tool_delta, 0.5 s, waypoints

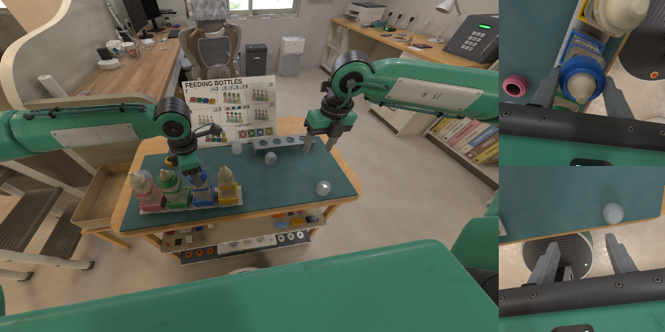R 205 347 364, 0 100 1, 99 0 16, 61. L -167 420 315, 0 100 0, 35 0 -94, 55. Base. Camera 1286, 0 76 64, 100 0 0

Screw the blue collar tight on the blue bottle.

R500500500 L500500502501500638496 B500500500
